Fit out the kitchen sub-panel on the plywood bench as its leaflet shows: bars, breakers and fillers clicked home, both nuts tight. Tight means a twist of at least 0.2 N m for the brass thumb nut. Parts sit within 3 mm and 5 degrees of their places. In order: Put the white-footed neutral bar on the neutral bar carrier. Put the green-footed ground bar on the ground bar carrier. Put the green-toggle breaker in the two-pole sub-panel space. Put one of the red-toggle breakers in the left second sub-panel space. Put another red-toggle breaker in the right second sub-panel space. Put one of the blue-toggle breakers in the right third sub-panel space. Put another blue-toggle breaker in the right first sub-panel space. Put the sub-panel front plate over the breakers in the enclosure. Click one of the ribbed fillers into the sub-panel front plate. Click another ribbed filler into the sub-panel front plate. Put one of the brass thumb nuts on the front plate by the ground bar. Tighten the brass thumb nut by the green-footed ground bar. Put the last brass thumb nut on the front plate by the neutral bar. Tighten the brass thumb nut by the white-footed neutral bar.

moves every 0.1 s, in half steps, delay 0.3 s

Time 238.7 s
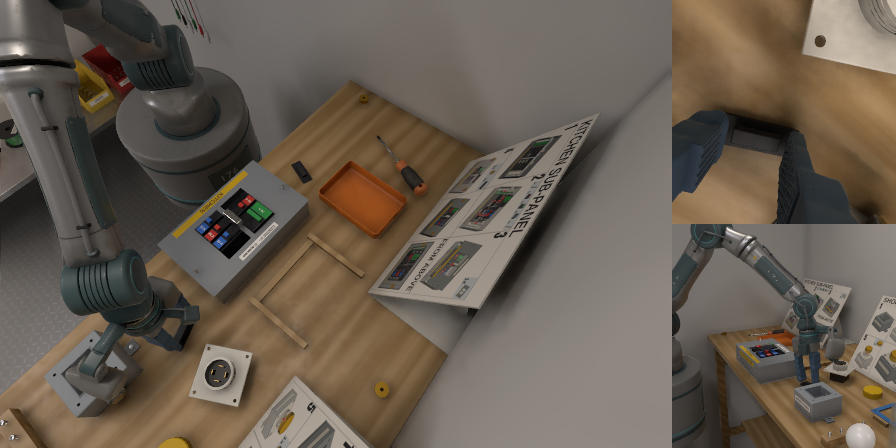C563 R424676279495599486473485405041e413553362

hold
hold
R500502504500500500482
hold
hold
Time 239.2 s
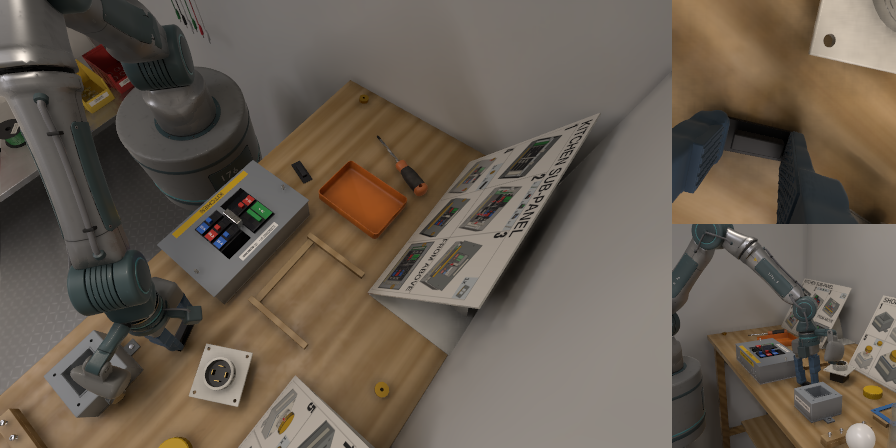C563 R424677279495599486473485405041e413554362

hold
hold
hold
hold
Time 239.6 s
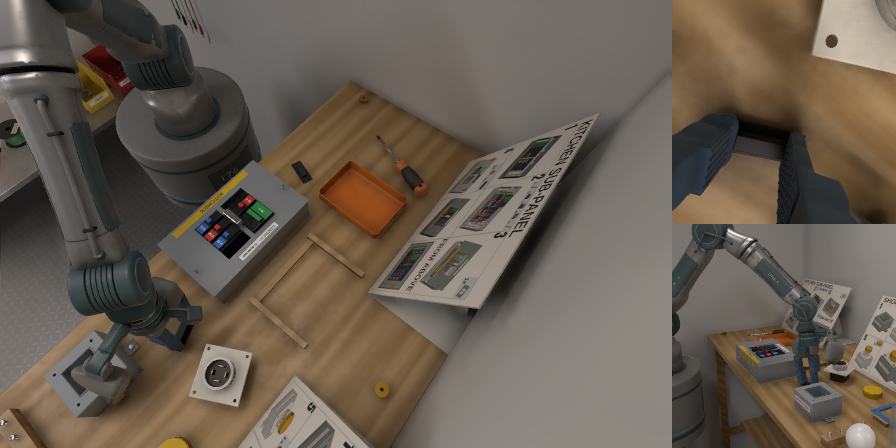C563 R424677280495599486473485405034e413554362

hold
R499484503
R499462503
R499424503
R501396506
R507384517500504500500
